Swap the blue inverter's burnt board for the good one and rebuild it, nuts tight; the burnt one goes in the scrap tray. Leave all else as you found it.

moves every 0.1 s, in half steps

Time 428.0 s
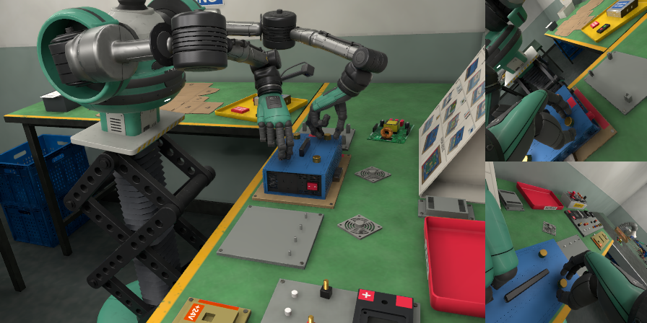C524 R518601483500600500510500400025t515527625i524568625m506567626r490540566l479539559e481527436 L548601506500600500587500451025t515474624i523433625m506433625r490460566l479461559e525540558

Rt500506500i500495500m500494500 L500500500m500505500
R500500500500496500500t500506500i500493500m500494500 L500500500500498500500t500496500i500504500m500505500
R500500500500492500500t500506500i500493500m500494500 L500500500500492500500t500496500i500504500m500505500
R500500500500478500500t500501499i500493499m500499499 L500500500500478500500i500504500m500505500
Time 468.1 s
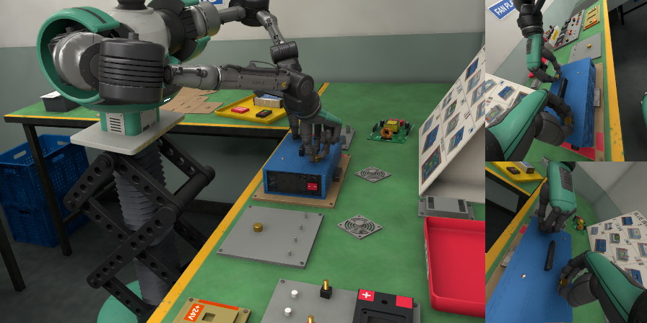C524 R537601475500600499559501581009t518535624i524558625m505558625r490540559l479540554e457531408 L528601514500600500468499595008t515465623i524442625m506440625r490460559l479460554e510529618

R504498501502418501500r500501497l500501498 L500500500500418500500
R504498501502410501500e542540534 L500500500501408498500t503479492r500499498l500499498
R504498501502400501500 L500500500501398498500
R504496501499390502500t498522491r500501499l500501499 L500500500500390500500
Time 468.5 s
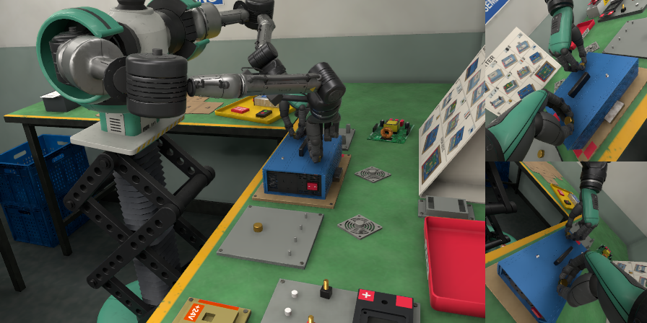C524 R537601475501600500499500600009t518534624i523558625m505558625r490541557l478541552e465539414 L528602514500600500418500557008t515465623i525442625m506440625r490459557l479459552e513532613

R503498503499384502500e578514588 L500500500500384500500r499499499l500499499
R501498502499382502500 L501500498500382500500
R501496504499382502500t496522491m501489495r499501499 L500500500501382498500e542522383
R501498504499382502500 L500500500500382500500e531508386
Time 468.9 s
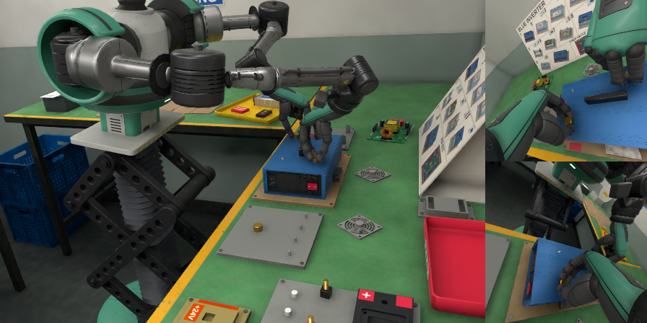C524 R537601475501600500427501568009t518534624i523558625m506559625r490542556l478542551e479541432 L528602513500600500402500479008t515465623i524443625m506441625r490458556l478458551e523536593

R501496504499392502500 L500500500500394500500e520482396
R501496504499414502500 L500498500500416500500e511468422
R498496506498442501500 L500498500500444500500e503470449
R498496506498470501500 L500498500500472500500
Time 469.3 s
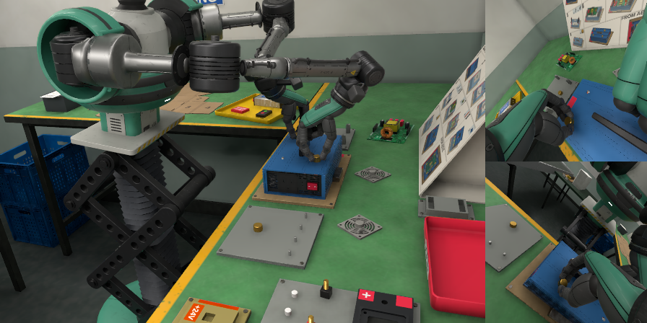C524 R537601475501600500402501522010t515534624i523558625m507560626r490542556l478542551e485540447 L528602513500600500426500433008t515465623i524443625m506441625r490458556l478458551e526532577

R498498506
hold
hold
Rt499513496i499494498m499493497 Lt502488496i498507497m500507497e500492500
R498498506500502500500t500501500i500499500m500499500 Lt500499500i500501500m500501500e499484496
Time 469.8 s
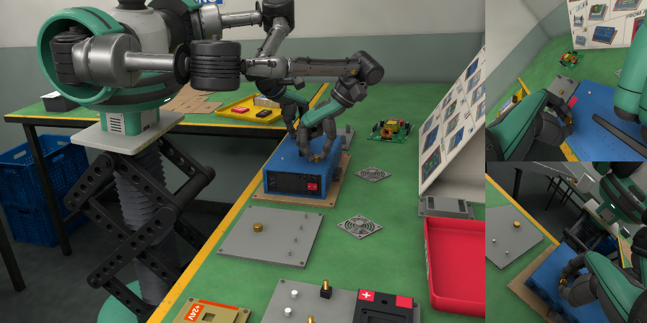C524 R537601475500600500402500520010t515534624i523558625m507560626r490542556l478542551e486540449 L529602513500600500427500432009t514466623i524443625m506441625r490458556l478458551e526531576

Rt500499500i500501500m500501500 L499500502500502500500t500501500i500499500m500499500
R499498504500506500500t500499500i500502500m500502500 L499500502500506500500t500501500i500499500m500499500e499482498
R499498504500520500500t500499499 L499500502500518500500t500501499i500498499m500498499e498480506
R499498502500538500500t499498500i500502500m500502500 L500498500500538500500t500502500i500497500m500498500
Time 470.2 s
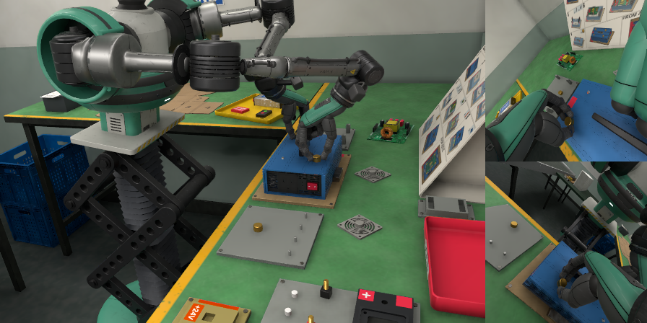C524 R537601476501600500403501526015t516531624i524561625m507562626r490542556l478542551e485540447 L528602513500600500423500436013t514468624i525441625m506438625r490458556l478458551e526527576

R498500501500570500500t499494500i500507500m500506500r500498502l500499501 L499498502500570500500t500507500i500491500m500493500r500501502l500501501
R498500499500598500500i500508500r500498506l501498505e465504416 L499500502500598500500t501508501i499492500m500495500r500502506l501502505
R498498499500614500500t500497500i500505500m499504499l500499503 L498500501500614500500t501504501i499495500l500501503
R499498502500618500500i500501500m499504500l501498503e436498393 L498498501500616500500l501501505
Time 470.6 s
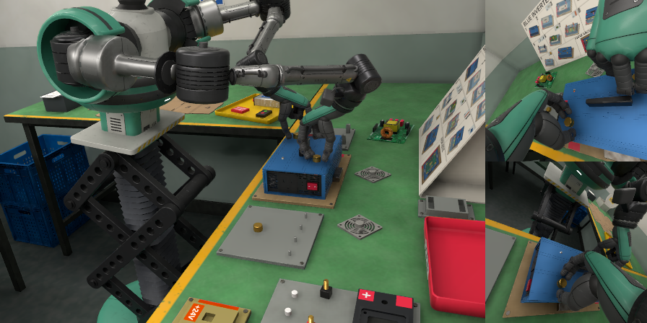C524 R537601476500600499435501576027t515526624i524568625m507567625r490540561l478540555e479541433 L529602513500600500400500491028t515475624i524432625m506433625r490460561l478460555e523524589

R498498499501618498500m499501500r500500502l501498503 L497498503500618500500t500499500r500500502l500501504
R499498498502616499500r500500502e422486404 L499498504500616500500r500500502
R498498499502610499500r500500502 L501498502500610500500r500500502
R500500500502604499500r500500502l500500501 L501498502499604502500r500500502l501500501
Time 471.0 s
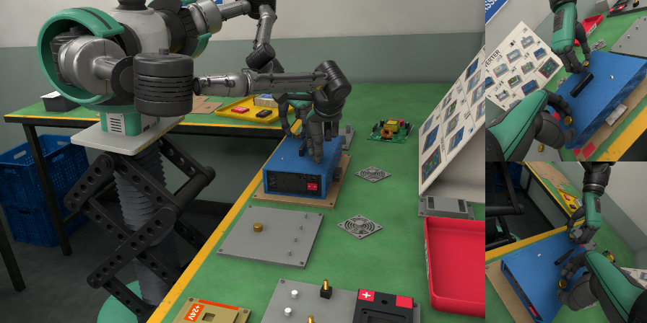C524 R537601476500600499509501600027t515526624i524568625m506568625r490540564l479538558e465539414 L528602514500600501424499565027t515474624i524432625m506433625r490460564l478461558e514523610

R500500500501592498500r500500502e451460460 L502498501499592502500r500500502l501500501e474480534
R500498500501578498500l500501501e469446477 L502498501498578501500
R500498500501566498500 L504498499498566499500
R498502499500564500500l500501501e490444497 L506500502500562500500e502506501
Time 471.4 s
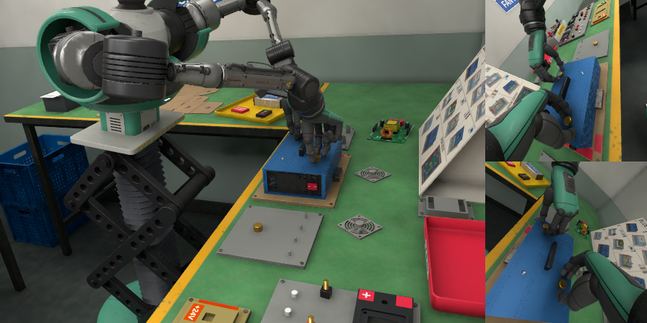C524 R537601475500600499561500579027t515526624i524568625m506568625r490540566l478539559e458530408 L528602514500600501471499596027t515474624i524432625m506433625r490460566l479461559e511519614

R498500499500566500500 L504498499500564500500e505534504
R499500502500568500500e496482499 L502500501499568502500e507556504
R499498502500568500500e496526493 L500500500499570502500e512560495
R500500500500580500500e502560494 L500500500500580500500e520558479
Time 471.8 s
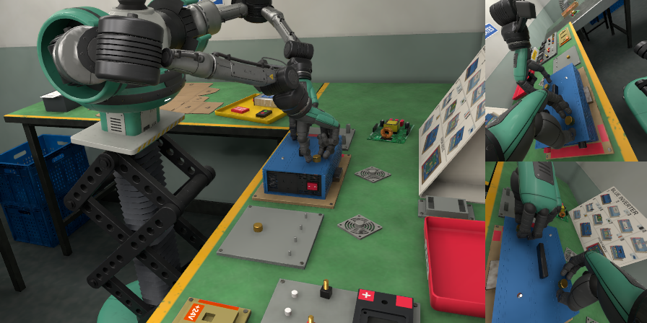C524 R537601476500600499590501544027t515526624i524568625m506568625r490540566l478539560e457526408 L529601514500600500516500599027t515474624i524432625m506433625r490460566l479461559e512527614

R501500498501598498500 L500500500500598500500
R502500499501614498500 L501498498500612500500
R504498499499618498500 L501498498499618502500
R502498501499606498500 L501500498502606501500e536508412
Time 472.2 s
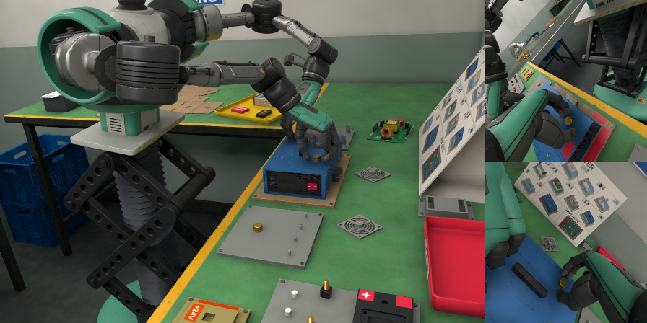C524 R537601475500600500596500474027t515526624i524568625m506568625r490540566l478539560e464534413 L529601514500600500577500563027t515474624i524432625m506433625r490460566l479461559e520535602

R500498500498584499500 L500500500502584501500
R498498499498556499500 L498500499502554501500
L498502499502526501500
hold
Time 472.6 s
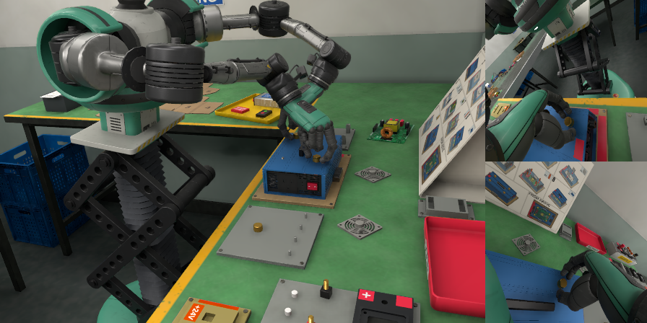C524 R537601475501600500577499436027t515526624i524568625m506568625r490540566l478539560e471536421 L529601514499600500597501526027t515474624i524432625m506433625r490460566l479461559e523536591

R500498500499500502500
hold
hold
R499500502t500502500i500498500m500497500 Lt500497500i500503500m501503500
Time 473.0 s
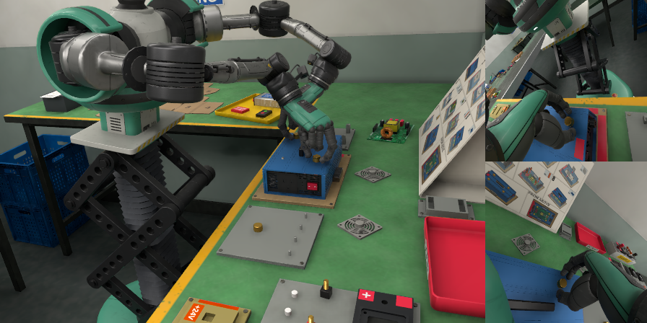C524 R537601475500600500577500436027t515526624i524568625m506568625r490540566l478539560e471536421 L529601514500600500597500526026t515474624i524432625m506433625r490460566l479461559e523536591

Rt500504500i500495500m500495500 L500498500500498500500t500495500i500505500m501505500
R499500502500498500500m500495500 L500498500498496499500t500495500i500505500m500505500
R500498500500492500500t500504500i500495500m500495500 L500498500498492499500t500496500i500505500m500505500
R500498500500480500500t500503500i500495500m500495500 L499500502500480500500t500496500i500505500m500505500
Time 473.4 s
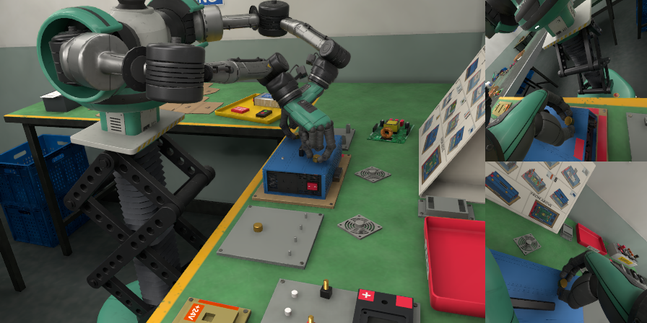C524 R537601476500600499579500439016t515531624i524562625m506562625r490540566l478539560e471536421 L529601514500600500595500530015t515468624i524438626m506439626r490460566l479461559e523536592

R500498500500462500500t500503500i500495500m500495500 L500500500500462500500t500496500i500505500m500505500e492492531
R500500500500430500500t500503500i500495500m500499500e458486455 L499500502501430498500t500499500i500501500m500501500
R498500499500402500500t500499500i500494500 L501500502501402498500t501490497i499505498m499505497r500500499l500500499
R498500499502386501500t500505499i499497499m500496498e434484445 L501500502499386498500t502481493i498509496m499509495r500500497l500500497
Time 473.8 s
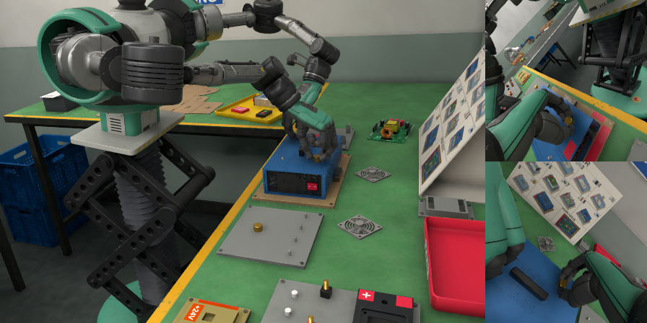C524 R537601476500600499599500487013t515531624i524557626m506560626r490540566l478539560e464534413 L529601514500600501568499573011t515466624i524439626m506440625r490460565l479461559e520534602

R498502499501384502500t501515495i498494497m500491496r500501498l501500498e448476461 L499500502498384499500t503476490i497513495m499513494
R498500499502396501500t502524491i497490495m499487494r500500497 L499498502498396499500r500500497l501500497
R500500500502412501500t502524491i498488495l501501497 L499498502498412499500t502478491i498514495r500500497
R500498500502420501500t502523491r500500497 L498498501498420499500l501499498e478478527
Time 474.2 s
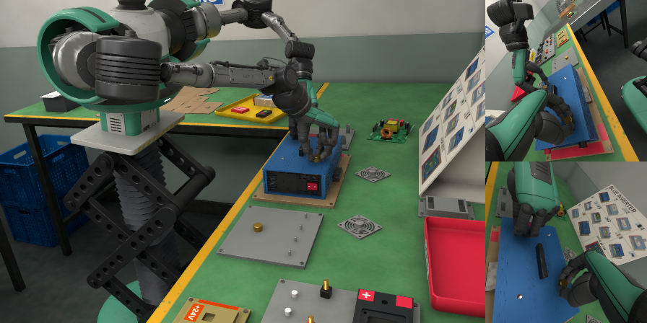C524 R537601476499600499585501553009t515534624i524557625m505558625r490540563l479540557e456530407 L529601514500600501506499600009t517464624i524440625m506442625r490460561l479461555e512531615

R502498501500422500500r500500497l501500498 L498498499498422499500r500499497l500499498
R502498501500422500500r500500497l500500498e512522508 L498498499500422500500
R502498501500420500500r500500497l500500498 L498500499500420500500t500478491r500499497l500500498
R502498501502414501500e532536525 L498500499500414500500
